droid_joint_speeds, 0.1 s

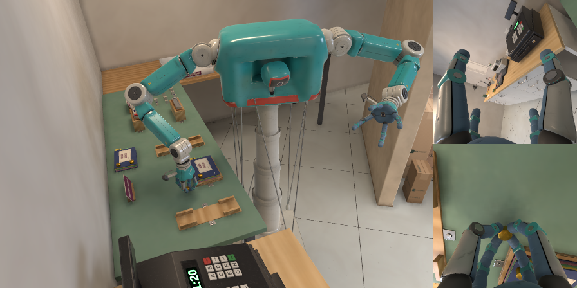R joints 19 69 -59 108 54 -62 -118, 297 -398 30, 0 -1 -100, -97 26 -1, 14, tips 0 -13 122, 14 0 122, 0 14 122, -14 0 122. L joints -6 77 -17 127 39 3 95, 429 291 354, 76 -64 -11, -63 -69 -36, 126, tips 0 73 123, 73 0 123, 0 -73 123, -73 0 123. Torso joints 649. Base. Camera 1312 -233 964, -82 -2 -57, 4 100 -8

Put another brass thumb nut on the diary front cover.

[0.17, 0.26, -0.11, 0.51, 0.05, -0.14, -0.64, 1.00, 0.000, 0.000, 0.000, 0.000, 0.000, 0.000, 0.000, 0.000, 0.000, 0.000, 0.000, 0.000, 0.00, 0.00, 0.00, 0.00, 0.00, 0.00, 0.00, 0.00, 0.000, 0.000, 0.000, 0.000, 0.000, 0.000, 0.000, 0.000, 0.000, 0.000, 0.000, 0.000, 0.000, 0.000, 0.000, 0.00]
